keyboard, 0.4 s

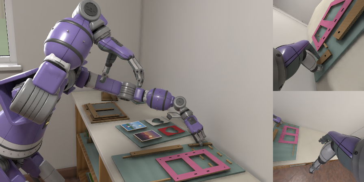R -39 214 819, 0 100 0, 99 0 -15, 96, tips 15 -12 123, 21 106 124, 4 106 125, -13 107 122. L 342 635 1242, 43 90 -1, -24 12 96, 14, tips 14 -25 124, 15 -65 126, 7 -44 73, -10 -40 64. Base. Camera 661, 1 29 96, 100 -4 0

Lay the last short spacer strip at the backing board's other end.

L> z9 thumb 1 4 0 index 0 -5 0 middle 0 0 1 ring 0 0 1
